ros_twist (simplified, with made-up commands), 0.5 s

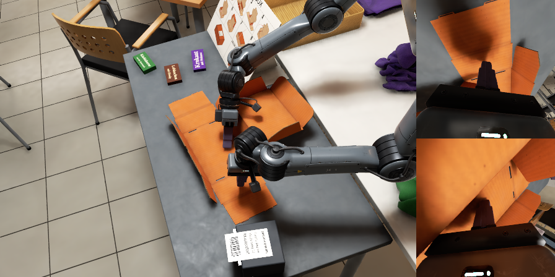R 534 78 17, 4 62 -78, -22 77 60, 0. L 471 233 49, 18 -4 -98, 97 18 17, 0. Base. Camera 353 832 1052, 19 -59 -79, -98 -16 -11

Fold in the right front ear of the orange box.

right_twist: {linear: {x: 0.000, y: 0.000, z: 0.000}, angular: {x: 0.00, y: 0.00, z: 0.00}}
right_gripper: {position: 0.005}
left_twist: {linear: {x: 0.135, y: 0.175, z: -0.044}, angular: {x: -0.01, y: 0.11, z: -0.39}}
left_gripper: {position: 0.000}
cmd_vel: {linear: {x: 0.000, y: 0.000}, angular: {z: 0.000}}
